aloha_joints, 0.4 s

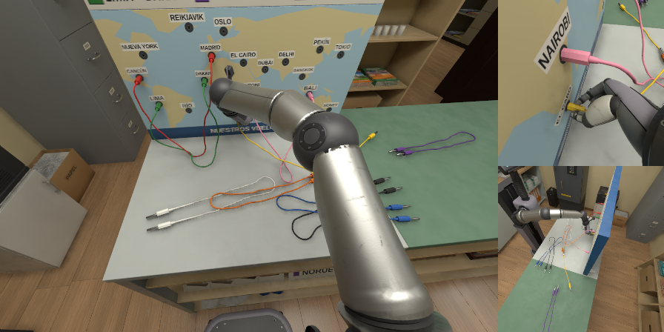R joints 116 0 45 52 104 64 -14, 703 -26 95, 70 31 -64, -7 -86 -50, 2, tips 9 29 103, 13 50 105, 6 38 53, -8 36 47. Torso joints 669. Base. Head -6 49. Camera 126 -10 489, 66 -6 -75, -10 -99 0
[2.018, 0.005, 0.790, 0.900, 1.811, 1.108, -0.250, 0.02, 0.009, 0.029, 0.103, 0.013, 0.050, 0.105, 0.006, 0.038, 0.053, -0.008, 0.036, 0.047, 0.669, 0.000, 0.000, 0.000, -0.100, 0.850]

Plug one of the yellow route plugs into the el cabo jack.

[1.997, -0.009, 0.793, 0.854, 1.811, 1.107, -0.271, 0.00, 0.017, 0.056, 0.090, 0.020, 0.019, 0.088, 0.006, 0.038, 0.053, -0.008, 0.036, 0.046, 0.669, 0.000, 0.000, 0.000, -0.100, 0.850]
